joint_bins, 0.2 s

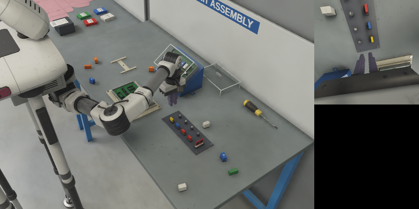R joints 83 101 -80 107 -78 98 116, 654 -231 87, 0 -4 -100, -100 1 0, 12. Torso joints 554. Base. Camera 22 -1075 1044, 40 62 -68, 83 -55 -1

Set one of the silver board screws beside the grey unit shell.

127 121 121 110 124 125 110 28 128 128 128 128
